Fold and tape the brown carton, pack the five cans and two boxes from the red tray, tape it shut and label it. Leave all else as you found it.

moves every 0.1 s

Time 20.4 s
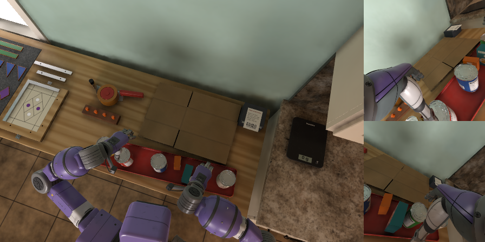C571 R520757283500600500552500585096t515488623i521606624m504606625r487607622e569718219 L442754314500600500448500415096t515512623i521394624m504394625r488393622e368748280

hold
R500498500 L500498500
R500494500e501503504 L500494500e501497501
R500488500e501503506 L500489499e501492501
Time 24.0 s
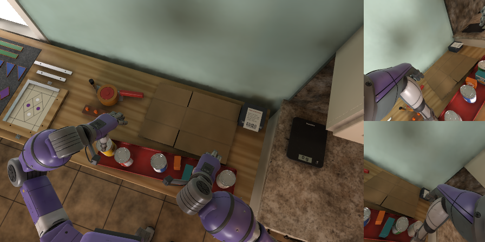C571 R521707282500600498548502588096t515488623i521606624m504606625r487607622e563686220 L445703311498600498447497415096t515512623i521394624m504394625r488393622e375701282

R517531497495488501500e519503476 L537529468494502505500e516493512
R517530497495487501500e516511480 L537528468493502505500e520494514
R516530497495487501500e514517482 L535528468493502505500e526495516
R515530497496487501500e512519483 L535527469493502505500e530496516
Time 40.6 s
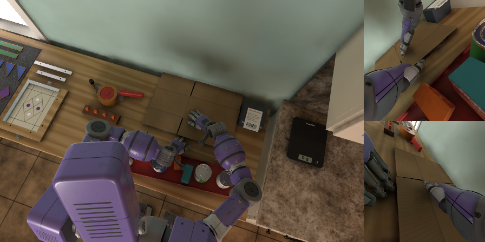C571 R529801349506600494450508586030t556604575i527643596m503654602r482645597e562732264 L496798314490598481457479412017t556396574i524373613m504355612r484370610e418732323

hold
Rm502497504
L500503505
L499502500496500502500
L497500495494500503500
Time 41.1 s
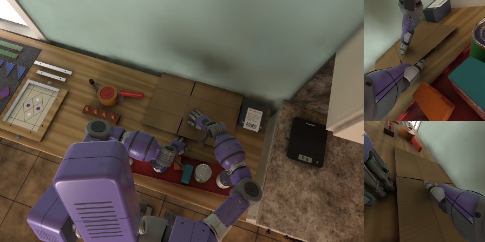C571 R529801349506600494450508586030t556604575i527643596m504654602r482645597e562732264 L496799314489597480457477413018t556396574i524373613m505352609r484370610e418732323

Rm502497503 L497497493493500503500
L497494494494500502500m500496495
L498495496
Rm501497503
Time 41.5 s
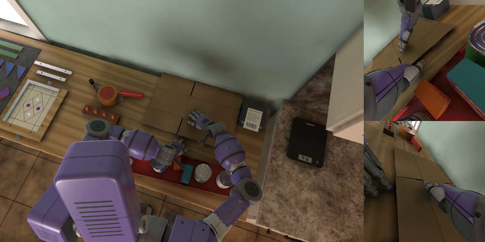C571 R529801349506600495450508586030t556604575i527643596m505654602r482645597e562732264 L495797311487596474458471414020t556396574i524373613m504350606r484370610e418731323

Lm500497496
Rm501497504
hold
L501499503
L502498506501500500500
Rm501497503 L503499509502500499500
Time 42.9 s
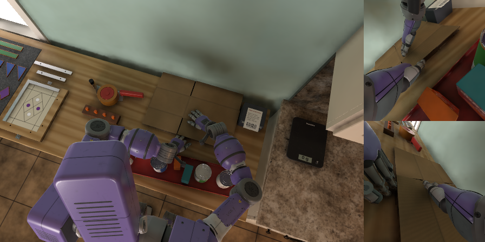C571 R529801349506600494450508586030t556604575i527643596m504654601r482645597e562732264 L497797316490597480457477413018t556396574i524373613m505354611r484370610e418731323

L502494508508500496500e499496503
L503493510512500494500e497498501
Rm502496505 L503492513514500493500e497500500
L504490516512500494500
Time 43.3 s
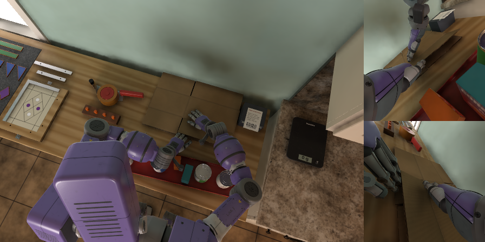C571 R529801349506600494450508586030t556604575i527643596m504654602r482645597e562732264 L498795319497600495455495411015t556396574i524372613m505359615r485370611e417731323

L506492519508499496500
L507500523502499499500r501499500
L507511523495500502500
L506518518492500504500
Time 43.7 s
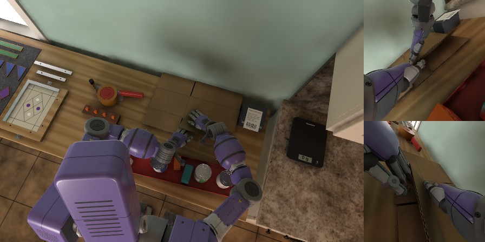C571 R529801349506600494450508586030t556604575i527643596m505653602r482645597e562732264 L500796327497600495456495411019t556396574i524372612m505352609r485370611e418730324

L504522513492500504500
L502524509r499499499e507504497
L501523506498500501500r498499498
L499520505r499499498
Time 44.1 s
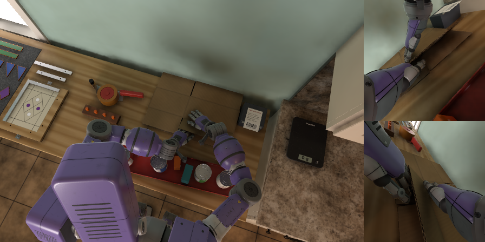C571 R528801348506600494450508586030t556604575i527643596m503653602r482645597e561732264 L502802329497600494456493411020t556396574i522371612m504350607r484370610e420731323

hold
Lr501499499
Lr503499500
Rm504495505 L498514505i504487487r500488491
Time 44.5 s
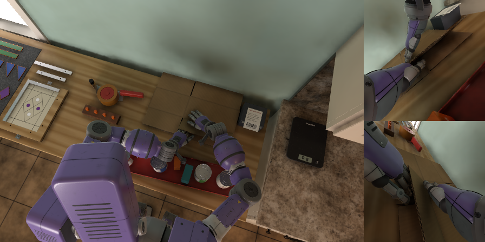C571 R528801348506600494450508586030t556604575i527643596m503654601r482645597e561732264 L502803329499600496456496411020t556396574i522371612m504350606r484370610e419733322

Li505483482r499483485
Li506486484r498485486
Li505491488m500499498r498492490
L498507504493500504500i502495492r499495493
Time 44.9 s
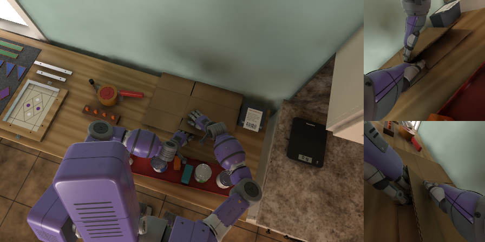C571 R529801349506600494450508586030t556604575i527643596m505654601r482645597e562732264 L502804329497600495456494410030t555396574i528356597m505346601r482353595e420733322

Rm503495506 Li499498497m500501500r499496495
Li499498498m500504503r499497495
Lm500501500r499497496
Li500498498m500504503r499498497
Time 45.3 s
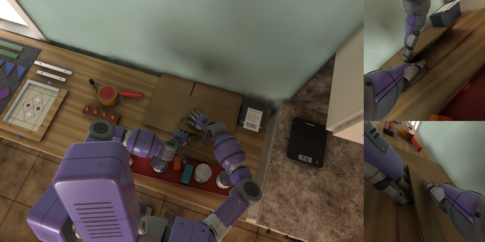C571 R529801349506600494450508586030t556604575i527643596m505653602r482645597e562732264 L502804329497600495456494411030t555396574i527355596m505346601r482350591e420733322

R500503501496499499500 L498507503i500499498m499501499r500499498
R501496505490498496500m502495505 L495507501492500504500m499504503r500501500
R504487509484497494500 L492506499490500505500i500501501m499501498
R510476506486498496500 L491505496489500506500i499502502m499503501r500502503
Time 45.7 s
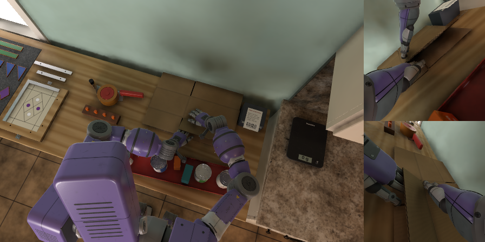C571 R530797350510598483448520583029t556604575i527643596m508651604r482645597e559729270 L500804328495599490455489411033t555396574i527355595m506341595r482352592e419733322

R516469500490502499500 L492503493489500506500m498502500r500502503
R517471497493511504500m498499501 L494502493491499505500m497506506r500503504
R514480497493518508500m498503497 L495503494i499502503m496506508r500502502
R513488499492522510500m498504496 Lm496510511
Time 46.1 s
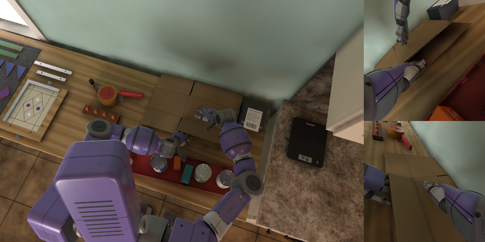C571 R535787349502596473459525588028t556604575i527643596m506649606r482645597e561724270 L499803327492599485456484412034t555396574i527354593m506340591r481352593e419732323

R513489500491524510500m499504496 Li500503504m496508510r501502503
R512491499492524510500e505494498 Li500505506m496509512r501503504
R512491498492524511500 L497505497495499503500m496509512r501503504
R513491498492524511500 Li500505506m496510513r501504505
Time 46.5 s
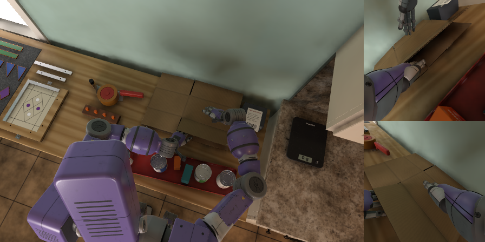C571 R540782348473590466490533594030t556604575i527643596m505653602r482645597e563722269 L499803327492599485456483412033t555396574i527354594m506341592r482352594e419732323

R512492498492524511500 L497506496i500506507m495511514r501504505
R512492498492524511500 Lm495513516r501504506
R512492497492524511500 L496507496i500506507m495513516r502505506
R512492497493523510500 Lr502505507
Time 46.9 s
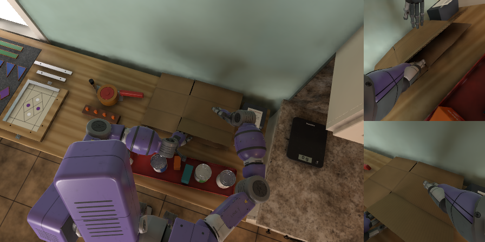C571 R544778347448580470516544588030t556604575i527643596m505653602r482645597e565722266 L499803327492599486456484412032t555396574i527356597m505342595r482354597e419731323

R512492497492524510500 Lr502503504
R512491497492524511500 L495508495m495514515r502505505
R511492497493524511500 Lm495515516r502506507
R511492496493523510500 Li500504504m495515517
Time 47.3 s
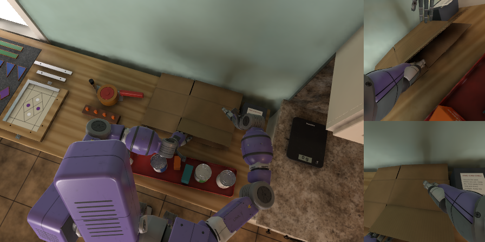C571 R548774346428568484537557574030t556604575i527643596m505653602r482645597e569721262 L499803327493599486456484412031t555396574i527357598m505342596r482355598e419731323

R511492496492523511500e509495488 Lm495516517r502505505
R511491496492524511500 L495508495493499503500m495515516r502504503
R510492496492524511500 Lm495517517
R509492496492523511500 L495509494i500502502m495518518r501502502
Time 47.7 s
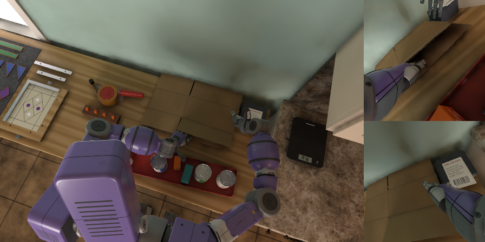C571 R552770345416554503548571551030t556604575i527643596m505653602r482645597e572720256 L499802327493599486455484412030t555396574i527358599m504343598r482357600e418731323

R510492496492523511500 Lr501502501
R510491496493524510500 L495509494493499504500i500501501m496518518r502502500
R510491495493524510500 Lm496519518
R509491495492524511500 Li500501500
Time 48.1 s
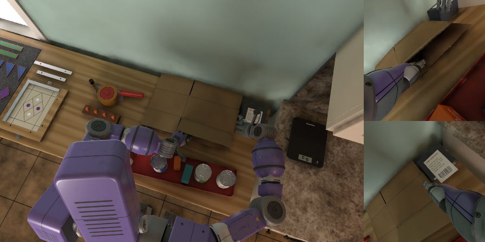C571 R556766344414543528550583526030t556604575i527643596m505653602r482645597e576719250 L499802326492599486455484412030t555396574i526358598m504343598r483357599e418731323

R508492496493522511500 Li500501500m496520519r501503501
R505495498495514507500 Li500501501m496521520
Li500502502m496522521r500501500
Lm497523521
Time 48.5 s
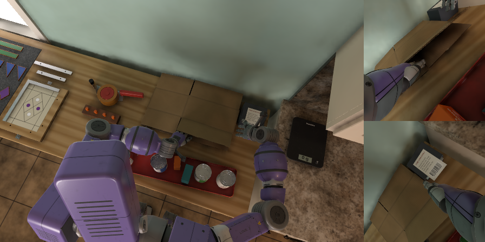C571 R558764344417538540546588512030t556604575i527643596m505653602r482645597e577718246 L499802326493599486455484412030t555396574i526359598m504343598r484358598e418731323

L495509495m497524522r500500501
R500502500 L495509494i501501502r499499500
R498511500 L494510491m497525523r499500502
R496522500500501500500 L493512488m497526523r499500501
R497528501 L492513486i501499499m498527523
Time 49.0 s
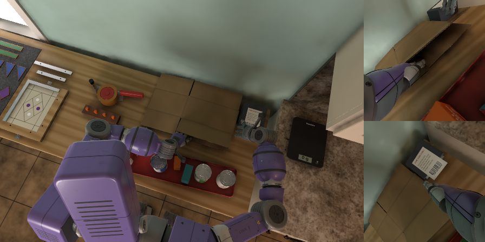C571 R557768344417538540546588512030t556604575i527643596m505653602r482645597e576720246 L498802325493599486456485412030t555396574i526358599m503343598r483357599e418732323

R498527501e497508502 L492514486i501498498r500501502
R498526501501500501500e496508503 L493515488m498528524
R498522500502499504500 L493516489m499529525r500501501
R497512500503497510500 L494515490i501500500r500500501
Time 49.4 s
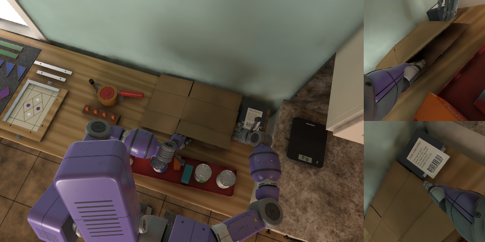C571 R556778344416535540544589514030t556604575i527643596m505653602r482645597e574724247 L498803323493599488456486411032t555396574i527356596m502342597r482356598e418733322

R496501500504496513500 Li501500499m500531526
R493496501503496511500m498500499
R492491502m496500500 Li501500501m501531527r501501501
R491484503i500498503m496500500
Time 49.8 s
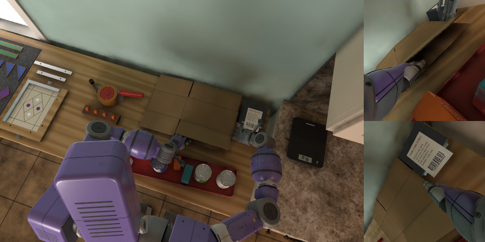C571 R556777344411525539534592518033t556604575i527648591m506655600r482646597e574726248 L498803323494599489456487411032t555396574i527356595m502342596r481355598e418733322

R491479503m497499502r501500500 Lm502531527r502500500
R490477504i500495506m497497503 Li500501501m502532527r502501501
R489476504i500495507 Li500501501m503532526r502500499
R488474505i500494508m498497504
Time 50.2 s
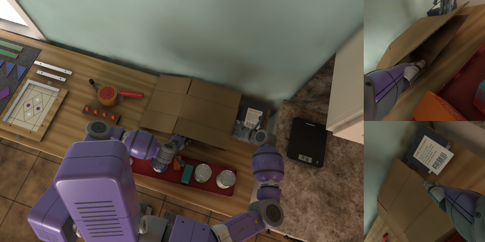C571 R554768344411525539534592518033t556604575i527648591m504654600r482646597e575723247 L498803323494599489457487411031t555396574i528356597m502343598r482356599e418733322

R487476505i500493509m498497503 L494514492i499500500m503532526r502499498
R489483504i499491511m499497504 Lm503531526
Ri499490511r500500499 Lm504531525r502499497
Ri499490511m500498502r500500499 Lr502499497
